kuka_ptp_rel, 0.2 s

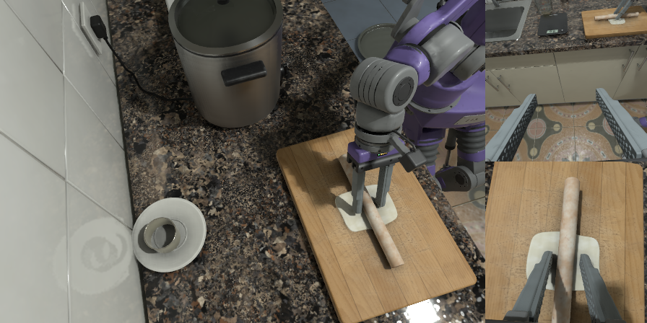R joints 68 -2 115 32 75 107, 215 -537 956, 44 -5 -90, 0 -100 5, 37. L joints 8 12 77 54 89 79, 483 52 1173, 4 -79 -61, -100 -4 -2, 80. Torso joints 272. Camera 371 -785 1551, -47 7 -88, 27 96 -7

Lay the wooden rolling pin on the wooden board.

R: PTP_REL {A1 1.74, A2 -2.42, A3 -3.85, A4 0.37, A5 0.92, A6 -1.52}
